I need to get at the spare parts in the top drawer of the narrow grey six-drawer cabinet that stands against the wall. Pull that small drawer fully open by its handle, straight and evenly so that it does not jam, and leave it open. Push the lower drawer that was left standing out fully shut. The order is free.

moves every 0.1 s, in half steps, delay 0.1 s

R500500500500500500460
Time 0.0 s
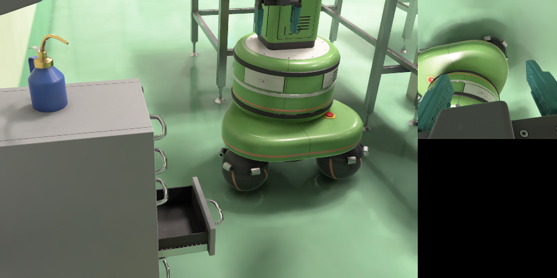C531 R551614588500600500403500478094e613581639

R496504492499500504460
R488512479497500510460
R480522460497500518500
R472532444494500525460
R466538432491500531460
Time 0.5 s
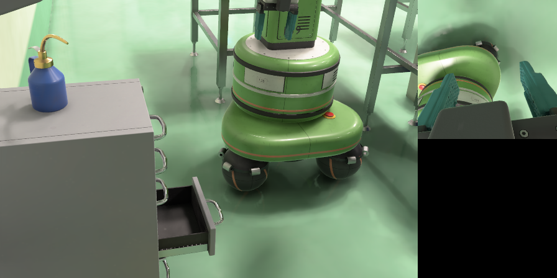C531 R548617582491600498403491478075e613581639

R463540427491500536460
R462540424491500536460
R462540424491498536460
R461540423489498537460
R462540424489500537466
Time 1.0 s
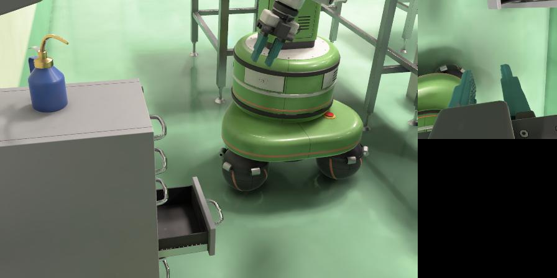C531 R538628563461592491411460479030e610583636

R463538422489500537500
R462538424492500537500
R462538424492500537500
R464536425489500537500
R465536423489498537500
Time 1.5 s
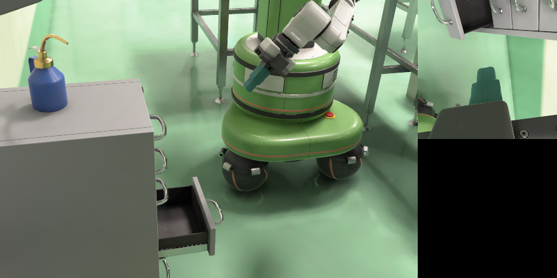C531 R529638545436576486426435482000e608587625

R464536425491500536500
R465534426492500534500
R469532431490498533500
R477526445492498527500
R483520462494500518500
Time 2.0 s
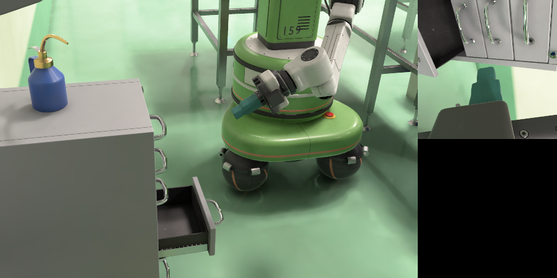C531 R519648524415548480453413488000e603592608

R490510477497500510500
hold
R498500499
hold
hold
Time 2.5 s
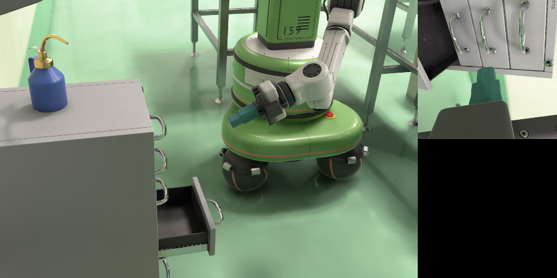C531 R517650520412542479459409490000e601592601

hold
hold
R499498502
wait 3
R500502500
R500510500e501510498
R500520500e501522498
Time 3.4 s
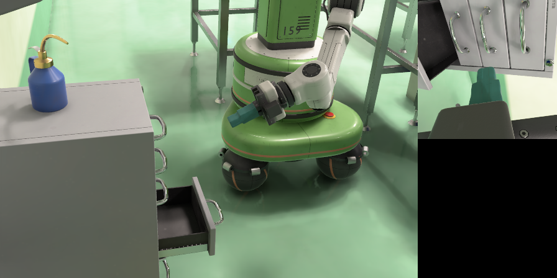C531 R517650520412543479459409490000e601592602

R500530500e502532501
R500538500e500538500
R500546500e498542499
R500554500e498544496
R500550500e500544497
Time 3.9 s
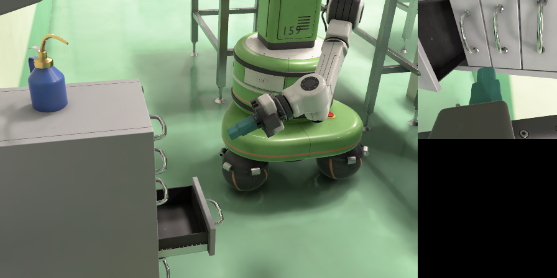C531 R517660520412542479459409490000e601601601

R500546500e500544500
R500542500e500544500
R500544500e500544500
R500542500e500544500
R500540500e502544501
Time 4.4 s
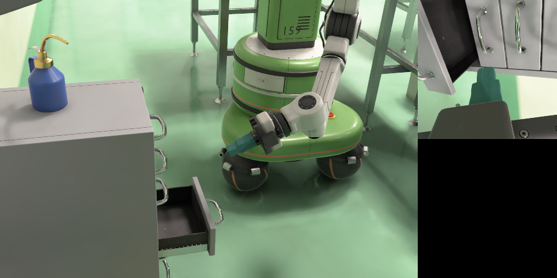C531 R517672520412542479459409490000e601612601

R500542500e502544501
R500544500e500544500
R500542500e499544502
R500542500e499544502
R500544500e500544500
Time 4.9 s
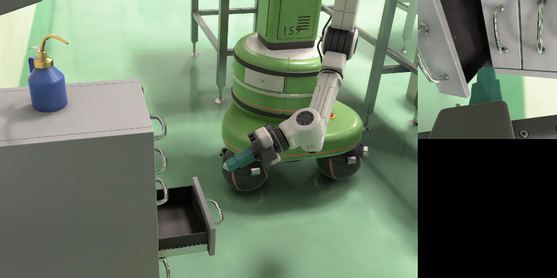C531 R517684520412542479459409490000e601624601

R500544500e500544500
R500544500e500544500
R500544500e502544501
R500542500e502544501
R500544500e500544500
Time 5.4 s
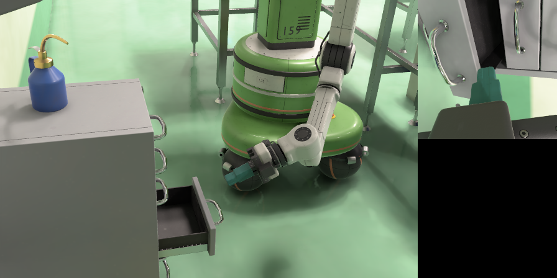C531 R517696520412543479459409490000e601636601

R500544500e500544500
R500544500e500544500
R500538500e500544503
R500532500e501544506
R500522500e502534504
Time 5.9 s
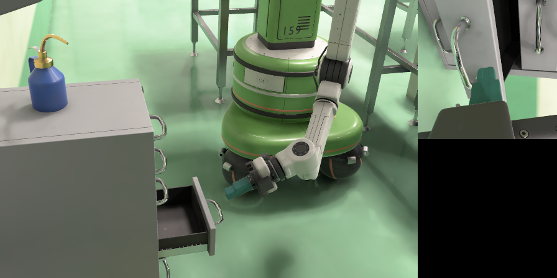C531 R517707520412542479459409490000e601648601

R500512500e502516501
hold
hold
hold
hold
R481508496
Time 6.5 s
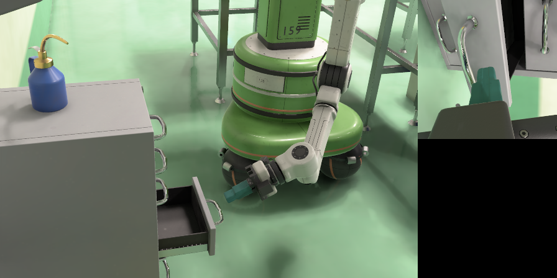C531 R517709520412543479459409490000e601652601

R463516489499500502500
R452516487
R450512487
R447506487
R445502486
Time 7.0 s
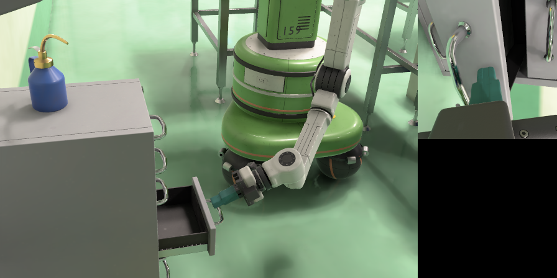C531 R507712518412542479459409490000e598652594

R436500485
R423500479
R414500478
R411500478
R413500479
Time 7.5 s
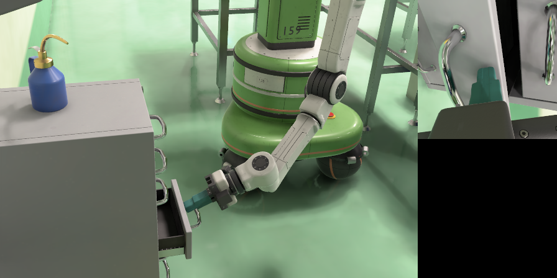C531 R487712513412542479459409490000e591650580

R417498480
R435498483
R451498488
R466500492
R475500494
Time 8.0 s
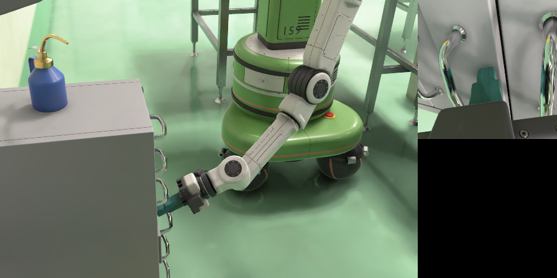C531 R470712509412542479459409490000e575644569

R487500498
hold
hold
R512492501
R531482506
R559472515
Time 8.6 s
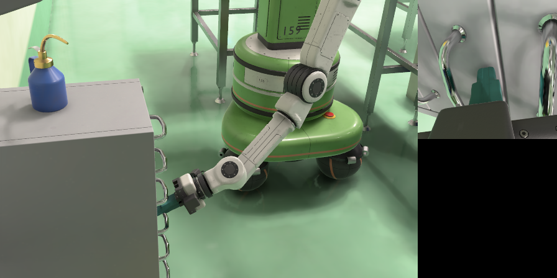C531 R469712508412542479459409491000e573643568

R576460519
R574440521499500504500
R560420517498502509540
R536402509496502515500
R515392504496500519500
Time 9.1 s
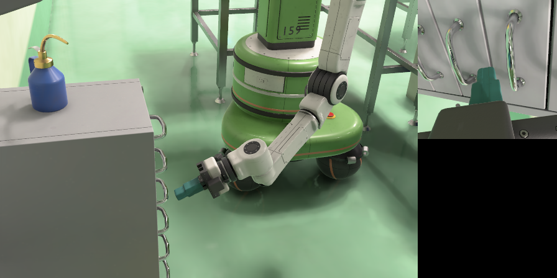C531 R485699512411540479462408491000e592651582

R502386501494500521500
R497386500494502521500
R497384498494502521500
R497386500497500520500
R497392500496500519500
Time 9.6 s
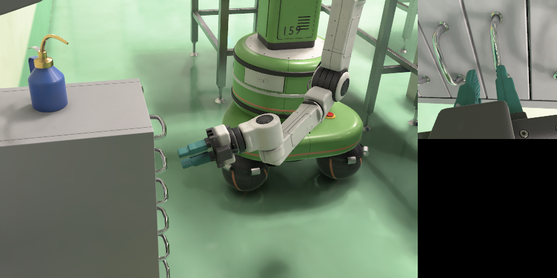C531 R486670513405523477478403495028e595652589

R499402502494500518500
R500424500496500515500
R500450500498500509500
R498474499499502504500
hold
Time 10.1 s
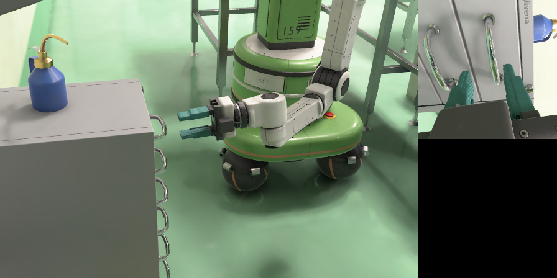C531 R486647513403509476491400498040e596652589

hold
hold
hold
R484502498
R466504492
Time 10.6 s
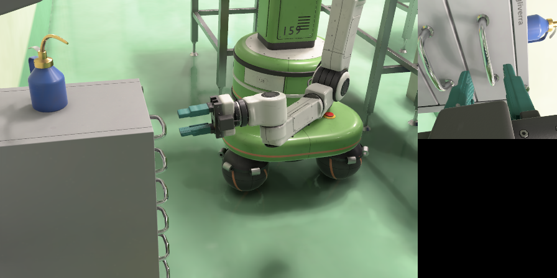C531 R486646512403509477492400498040e595652589

R453504489
R450504487
R454504491
R466502492
R481500496
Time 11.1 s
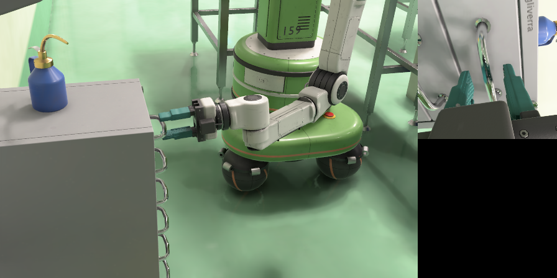C531 R474648510403509477492400498040e591650580

R494500498
hold
R500500500500498500460
hold
R500500500500500500500
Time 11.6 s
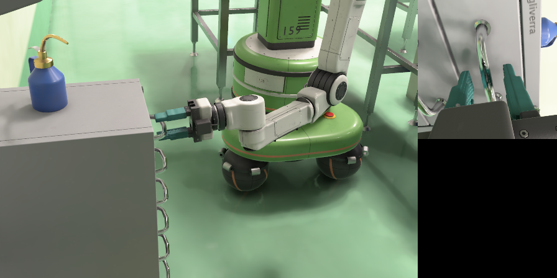C531 R472648509403509477492400498040e590650578

hold
hold
hold
hold
hold
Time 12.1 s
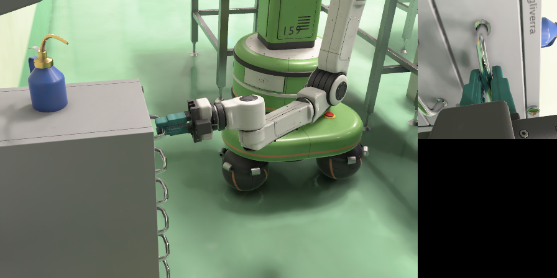C531 R473648509403508477492400498012e590650578

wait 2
R503500502
R516500505
R536500509
R561500516
R582500521
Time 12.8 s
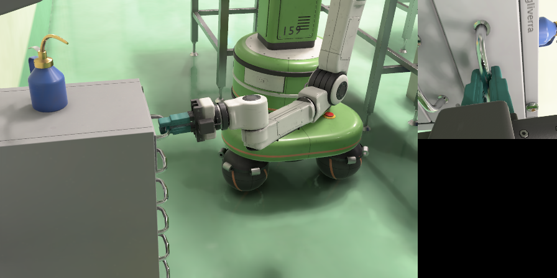C531 R476648510403509477492400499011e592650580

R593500523
R596500525
R599500525
R601500526
R601500526
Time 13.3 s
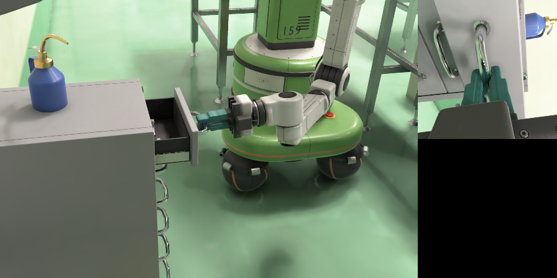C531 R500647516403509477491400499011e598652600

R601502526
R599502525
R598502526
R598502526
R595502524
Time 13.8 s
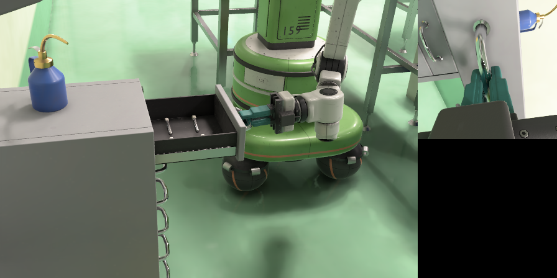C531 R526647522403508477492400499011e601650616

R582502521
R564502518
R545502514
R532502511
R524502508
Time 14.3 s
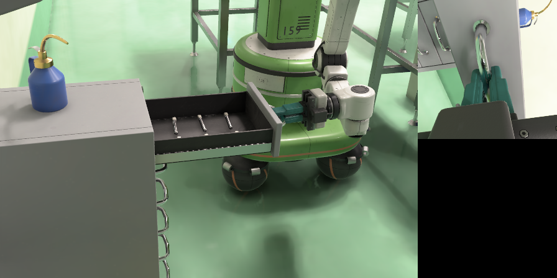C531 R546647526403508477492400499011e602648622

R521502508
R514502505
hold
hold
R506502505502500501517
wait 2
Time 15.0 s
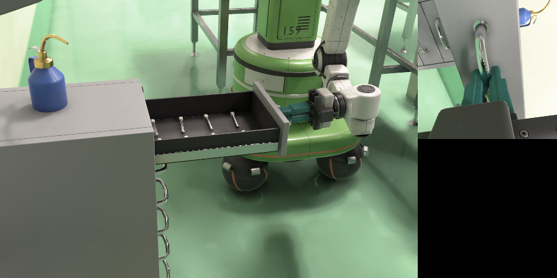C531 R549647527403508477492400499011e602648623

hold
hold
hold
R500498500
hold
R510498503500500500540
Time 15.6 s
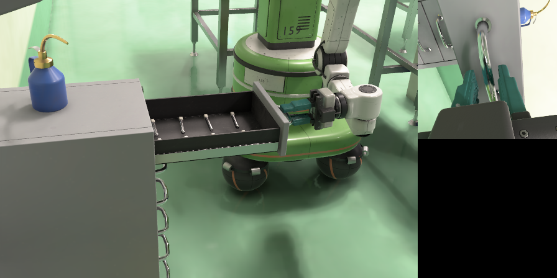C531 R550648528403508477492400498028e602648624

R530496507500500500540
R554494511500500500540
R575492517500500500540
R577492518500500500540
R561494516500500500540
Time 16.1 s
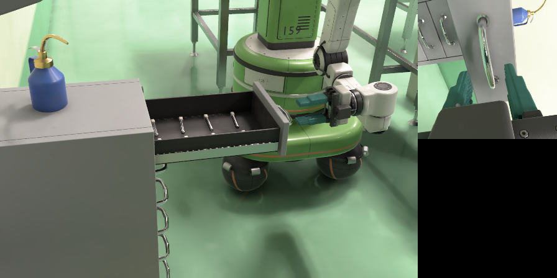C531 R563646531403508477492400498048e602647625

R536498509500500500540
R515500504500500500533
hold
hold
hold
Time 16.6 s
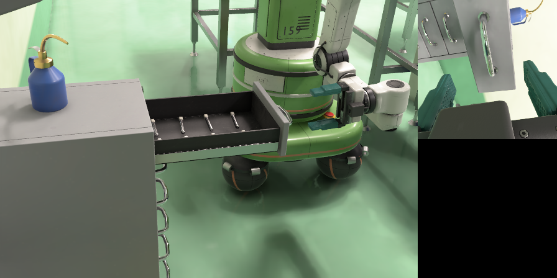C531 R570646532403508477492400498093e603647625

hold
hold
hold
hold
R501500498
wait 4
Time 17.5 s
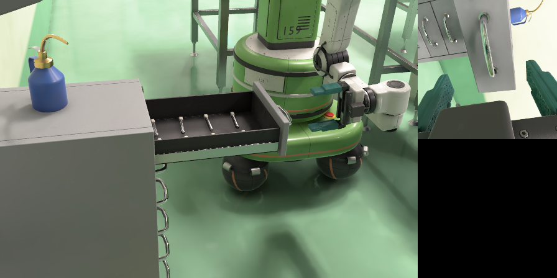C531 R570646532403508477492400498094e603647624

hold
hold
hold
hold
hold
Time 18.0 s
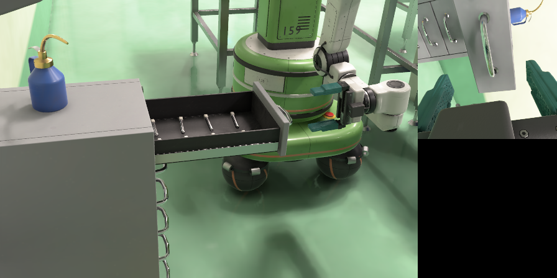C531 R570646532403508477492400498094e603647624

done
